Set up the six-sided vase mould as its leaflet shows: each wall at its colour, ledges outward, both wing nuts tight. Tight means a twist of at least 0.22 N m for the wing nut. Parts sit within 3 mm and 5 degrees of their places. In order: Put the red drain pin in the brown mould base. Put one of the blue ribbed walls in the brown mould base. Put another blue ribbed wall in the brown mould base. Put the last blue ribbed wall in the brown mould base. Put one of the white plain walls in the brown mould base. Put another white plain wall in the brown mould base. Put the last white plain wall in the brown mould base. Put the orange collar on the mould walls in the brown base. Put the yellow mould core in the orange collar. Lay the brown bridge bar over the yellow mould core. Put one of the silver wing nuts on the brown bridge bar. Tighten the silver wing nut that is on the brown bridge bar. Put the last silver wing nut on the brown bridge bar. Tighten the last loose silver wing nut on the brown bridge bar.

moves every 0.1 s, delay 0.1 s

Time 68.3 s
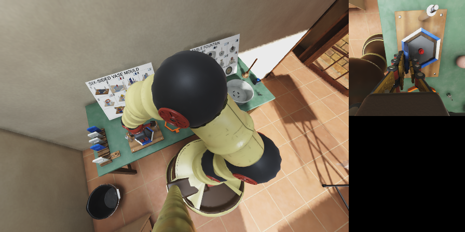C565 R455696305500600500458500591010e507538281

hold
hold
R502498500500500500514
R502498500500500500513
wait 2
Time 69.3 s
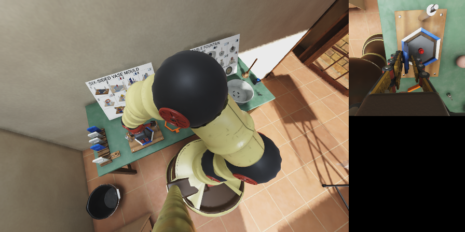C565 R455696305500600500458500591023e507538281

hold
R501487499
R500475498
R491462497
R481459495
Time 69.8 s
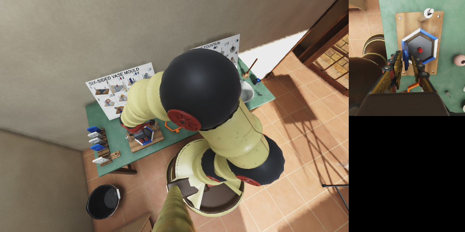C565 R455690305500600500458500591023e510536279

R464466494
R451480492
R444492490
R442497490
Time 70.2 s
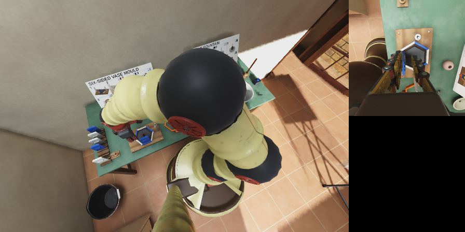C565 R436679302501600500458500591023e506535277

R444498490
R445498490
R445498490
R445499490
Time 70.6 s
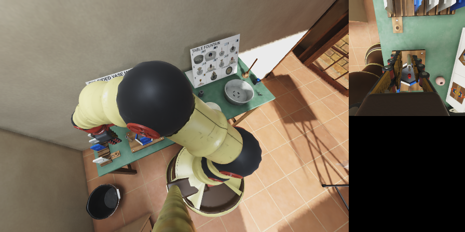C565 R414678298501600500458500591023e491541278

R444499490
R444501490
R447507490
R454515491
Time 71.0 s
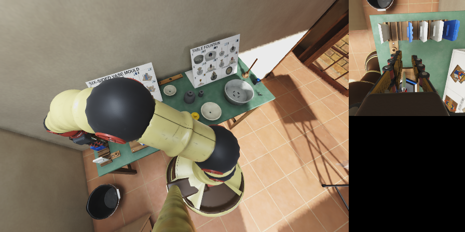C565 R395679295501600500458500591023e480548278

R470520494
R486521497
R498513499
hold
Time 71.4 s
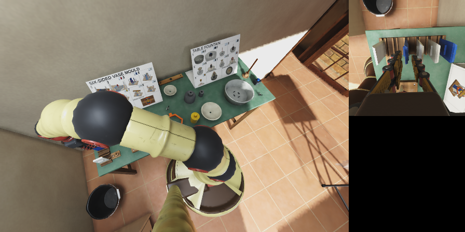C565 R384688293501600500458500591023e469558278

hold
hold
hold
hold
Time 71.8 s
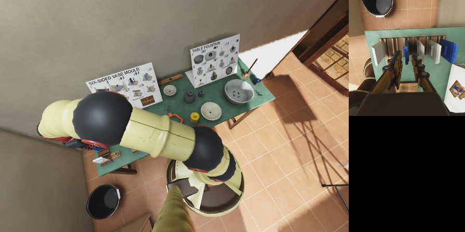C565 R384688293500600500458500591023e469558278

R501509500
R501520500
R501527500500501500500
R500522500
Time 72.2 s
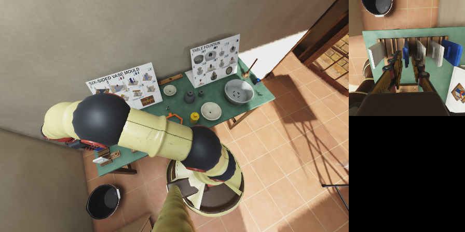C565 R383695293500600500458500591023e466561278

R501512499
hold
hold
R502498499500500501477
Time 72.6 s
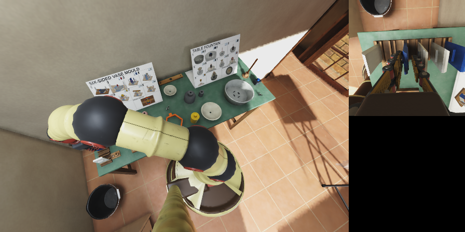C565 R384698293500600500459500591023e465563279

hold
R501498500500500500500
hold
hold
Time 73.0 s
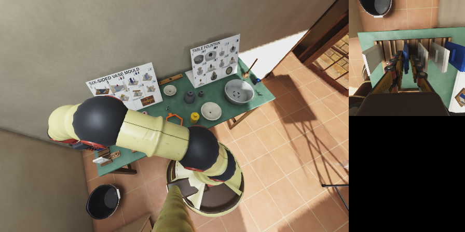C565 R383698293500600500459500591011e465563279

hold
hold
hold
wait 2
R502487499500501500500
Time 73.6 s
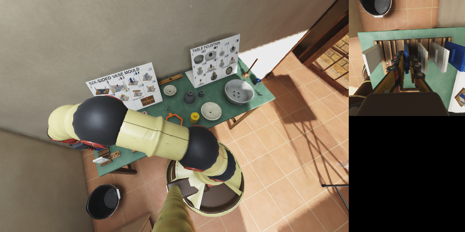C565 R383698293500600500459500591010e465563279

R502474499500504500500
R503457500500512500500
R507449501500520500500
R512443504500527500500
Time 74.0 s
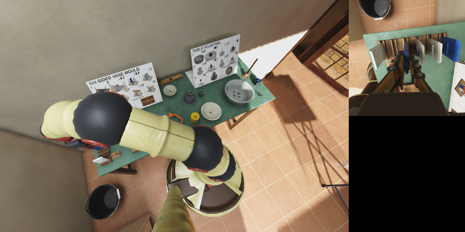C565 R384687293500600500468500595010e469558278

R519445507500531500500
R527450510500534499500
R535456513499536499500
R542465516499538499500
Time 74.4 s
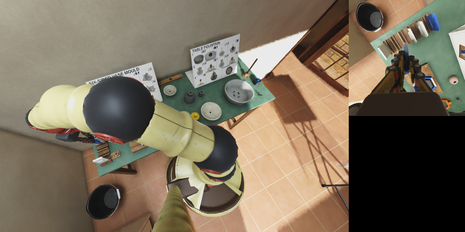C565 R394665297499600500517500598010e484544277

R548473518500539499500
R552483519500540499500
R553490520500541499500
R554498521499541499500
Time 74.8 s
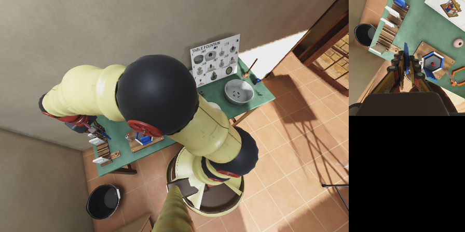C565 R412658305499600500566501575010e500535278

R553504521500539499500
R551514519500538499500
R546524517500536499500
R538537514500534499500
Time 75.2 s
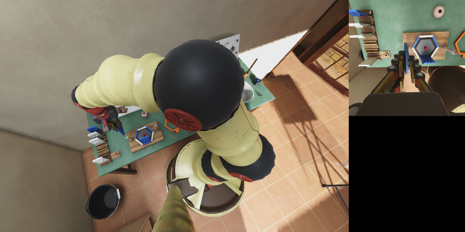C565 R432663313499600500595501531010e510533279

R528545511500531499500
R517550506501526499500
R509548502501520500500
R504539500501511500500
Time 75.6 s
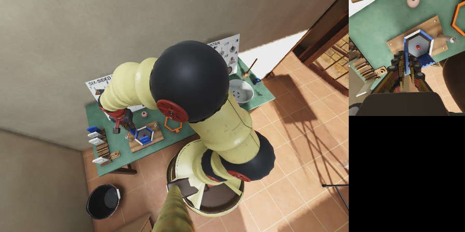C565 R439682316501600500600499495010e504538283

R502527499
R502513499500500501500
hold
hold
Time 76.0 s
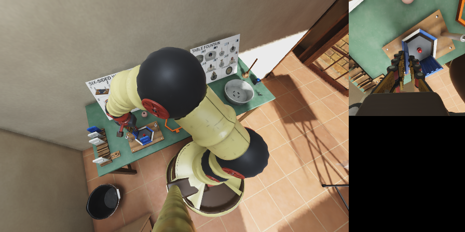C565 R440690316500600500600500491010e501540285

hold
hold
R500500499
R500502498500500499500
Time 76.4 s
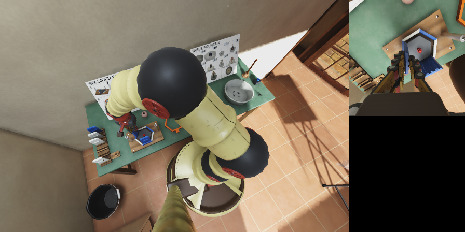C565 R440690316500600500600500491010e500541286

R500504498
R499504498
R500504498500500500500
R501504499
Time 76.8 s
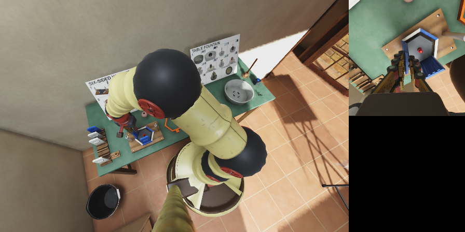C565 R439692316501600500600499491010e498542286

R501504499
R501504499
R501504499
R501505499
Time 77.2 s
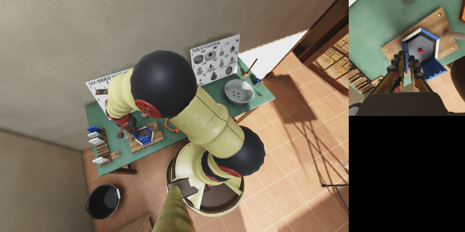C565 R439695316502600500600498491010e497543287

R501504500
hold
R502501499
hold
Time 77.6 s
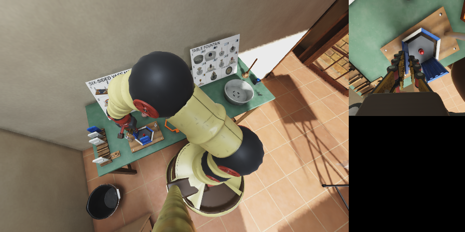C565 R439696316501600500600499491010e496544288

hold
R501498500
hold
hold
hold
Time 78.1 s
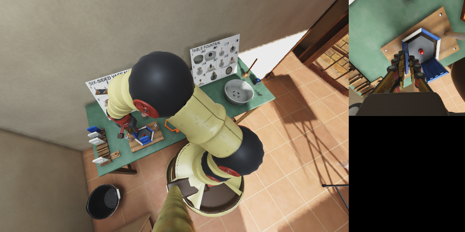C565 R439696316502600500600498491010e496544287

R501499499501500501514
R501499499500500500513
R501499499500500500500
hold
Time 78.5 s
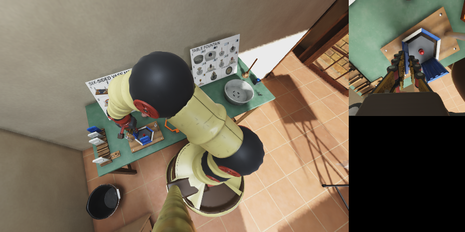C565 R439696316502600500600498491010e496544287

hold
hold
hold
hold
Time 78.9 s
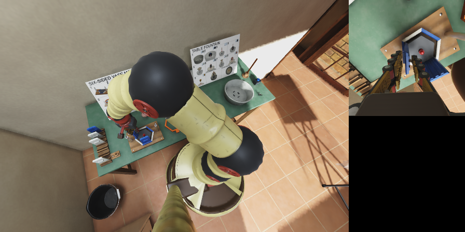C565 R439696316502600500600498491023e496544287

R502486499
R500474499500501500500
R493459500500505500500
R485455500500510500500
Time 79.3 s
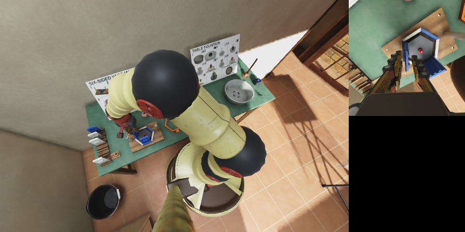C565 R439690315501600500599499490023e501540285

R468460503500515500500
R455474504500519500500
R445487505499522500500
R442493505499523501500
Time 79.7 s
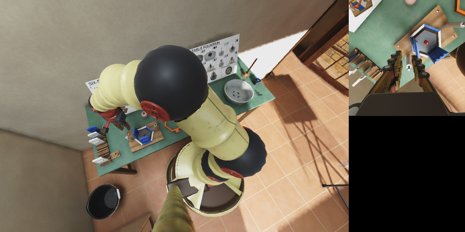C565 R427677317501600500596499472023e498539284

R444496504500524501500
R445497504500525501500
R445498504500525501500
R445499505500525502500
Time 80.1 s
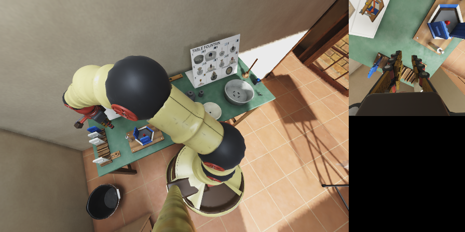C565 R402675319502600499579498439023e481549288

R444501505501524502500
R446505504501523501500
R451514503501520501500
R458523503500517502500
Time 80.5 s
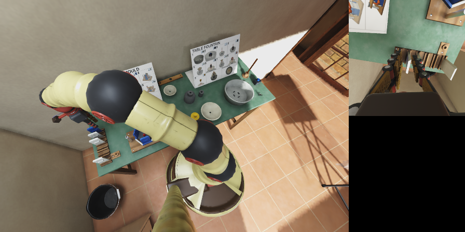C565 R380677321502600500555499417023e466562290

R474527502500512502500
R489523501500507502500
R500513500
hold
